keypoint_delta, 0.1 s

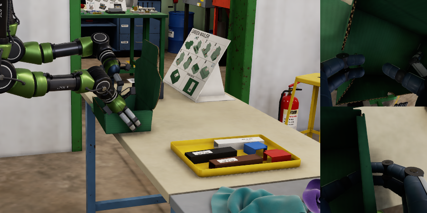R -63 567 1768, 64 76 1, 22 -17 -96, 3, tips 0 -22 127, 12 -1 130, -12 -2 129. L -151 510 1959, 20 93 -29, 44 -36 -82, 26, tips 0 22 129, 12 -22 130, -12 -21 131. Base. Camera 1384, 1 26 96, 100 -3 0

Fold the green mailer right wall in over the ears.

R498519503512490479509489488t500517491i500489492m500490492 L500503501502498495498501503t500500500i500500500m500494503 B500500500
